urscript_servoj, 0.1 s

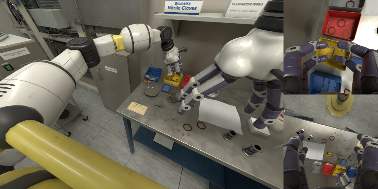R joints 122 32 -85 117 124 -97 -11, 449 -129 264, 0 0 -100, -15 99 0, 202, tips 29 -117 235, 29 116 235, -29 116 235, -29 -116 235. L joints 98 18 -92 63 -77 65 -131, 958 31 98, 27 -43 -86, -96 -15 -22, 30, tips 29 33 212, 29 -23 211, -29 -24 211, -29 23 211. Torso joints 567. Camera 147 31 538, 68 27 -68, 37 -93 0
servoj([2.1231, 0.5548, -1.4763, 2.0357, 2.1659, -1.6896, -0.1838]) # right
rq_move(0) # right
set_thumb([0.029, -0.117, 0.235]) # right
set_index([0.029, 0.116, 0.235]) # right
set_middle([-0.029, 0.116, 0.235]) # right
set_ring([-0.029, -0.116, 0.235]) # right
servoj([1.7085, 0.3214, -1.5992, 1.1075, -1.3379, 1.1284, -2.2786]) # left
rq_move(216) # left
set_thumb([0.029, 0.033, 0.212]) # left
set_index([0.029, -0.023, 0.211]) # left
set_middle([-0.029, -0.024, 0.211]) # left
set_ring([-0.029, 0.023, 0.211]) # left
set_torso([0.567])

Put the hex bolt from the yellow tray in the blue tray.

servoj([2.1225, 0.5558, -1.4759, 2.0358, 2.1662, -1.6890, -0.1842]) # right
servoj([1.6811, 0.2704, -1.5867, 0.9976, -1.2978, 1.1851, -2.3749]) # left
rq_move(227) # left
set_thumb([0.029, 0.028, 0.211]) # left
set_index([0.029, -0.020, 0.211]) # left
set_middle([-0.029, -0.019, 0.211]) # left
set_ring([-0.029, 0.020, 0.211]) # left
